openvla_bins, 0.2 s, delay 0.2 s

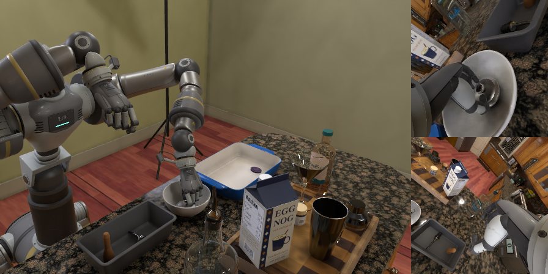R -194 -13 817, -3 90 44, 78 30 -55, 25, tips 13 13 91, 13 65 91, 5 37 62, -9 34 55, -18 33 50. L -58 213 1122, -3 90 44, -33 -43 84, 19, tips 14 -17 90, 14 -61 92, 5 -37 61, -8 -33 54, -18 -33 47. Camera 718, 3 -90 -44

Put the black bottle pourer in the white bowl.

129 140 134 128 143 136 83 128 129 127 128 128 128 128 128 128 128 128 128 128 128 128 129 112 120 128 126 127 60 128 128 128 128 128 128 128 128 128 128 128 128 128 128 129
